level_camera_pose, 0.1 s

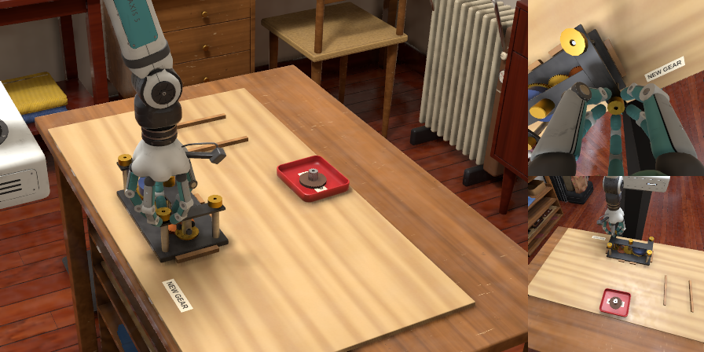R -167 881 1294, 0 100 0, -82 0 -57, 35, tips 0 -25 146, 24 -7 146, 14 21 146, -16 21 146, -23 -8 146. Base. Camera 1748, 1 53 85, 100 -1 0
R458720573500600500418500443035t500500500i500500500m500500500r500500500l500500500 B500500500

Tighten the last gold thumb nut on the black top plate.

R458720573500600500426500433035t500499500i501499500m501499500l499500500
